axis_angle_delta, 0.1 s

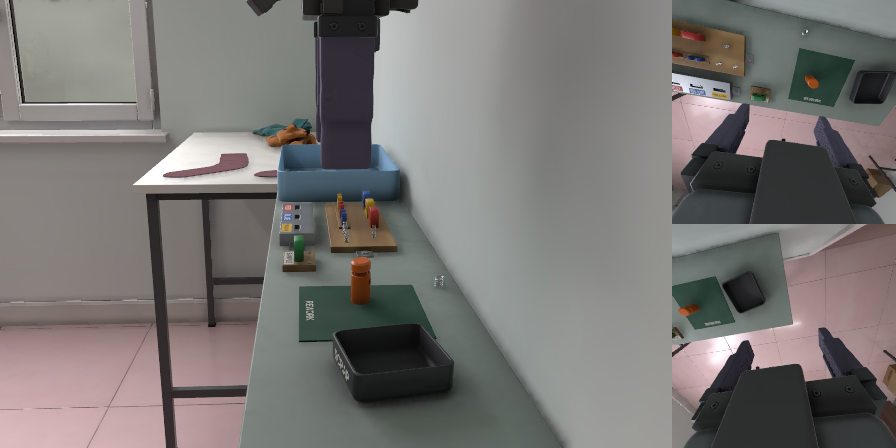R 373 -363 1052, 0 0 -100, 0 -100 0, 94. L 391 -22 1023, 0 0 -100, 0 -100 0, 94. Base. Camera 348 -784 1110, 5 96 -27, 100 -5 0

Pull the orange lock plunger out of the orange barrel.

right position: 0.0 -0.1 0.0; rotation: -0.93 -0.38 -0.06 0.1
left position: 0.0 -0.1 0.0; rotation: -0.91 -0.38 -0.19 0.1
